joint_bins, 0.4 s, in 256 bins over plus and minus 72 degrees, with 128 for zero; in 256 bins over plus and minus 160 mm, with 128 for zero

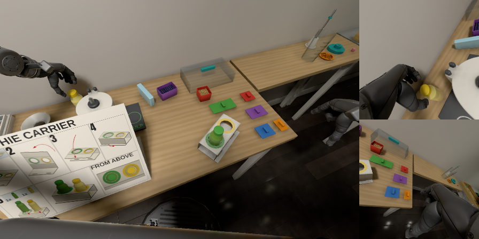R joints 105 98 -109 122 67 -53 31, 381 -430 177, 0 0 -100, 100 0 0, 71, tips 16 -12 123, 15 104 124, 6 43 74, -9 41 66, -21 39 59. L joints 109 74 -122 87 88 -39 12, 519 477 159, 0 0 -100, -100 5 0, 57, tips 15 -11 124, 21 -82 126, 4 -82 125, -12 -83 122, -28 -84 110. Torso joints 306. Base. Camera 78 3 606, 57 4 -82, 6 -100 0

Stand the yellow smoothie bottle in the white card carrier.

128 128 128 128 128 128 128 190 128 128 128 128 128 128 128 128 128 128 128 128 128 128 128 128 128 128 129 126 127 130 151 128 128 128 128 128 128 128 128 128 128 128 128 128 128 128 128 128 128 128
